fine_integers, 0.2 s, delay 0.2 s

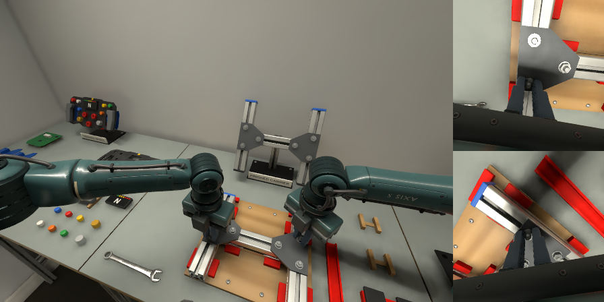R 344 -250 920, 1 0 -100, -92 -39 -1, 14. L 395 -28 920, 0 0 -100, -59 -81 0, 14. Base. Camera 115 -16 1382, 79 -15 -59, -18 -98 0
34423,-25025,91958,-26161,17312,-74,1354,39550,-2765,92003,29871,-9706,42,1355,0,0,0

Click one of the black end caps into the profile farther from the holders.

34440,-25018,92069,-26091,17420,-76,2355,39552,-2742,92097,29830,-9824,48,2355,2,-8,0
